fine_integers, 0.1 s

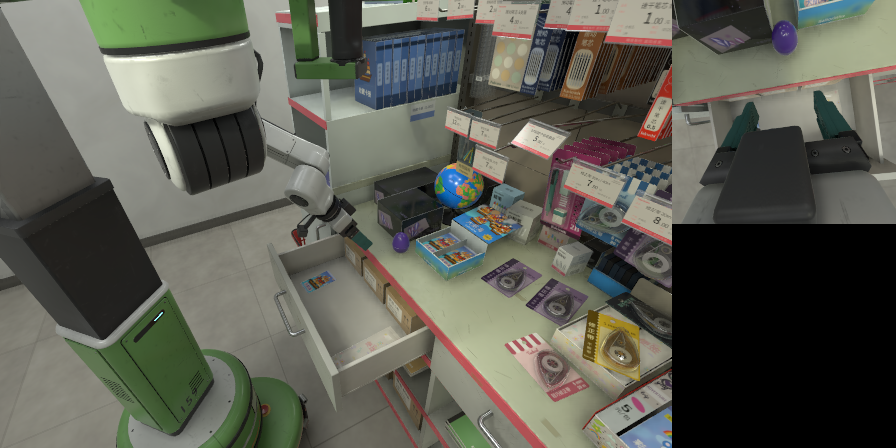R 392 367 958, 40 41 -82, 71 -71 0, 80. Camera 607 -300 1491, -31 76 -57, 94 34 -7
39162,36717,95774,-25811,-10718,-8126,8020

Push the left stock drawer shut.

34855,32878,93701,-26872,-11091,-6174,8020
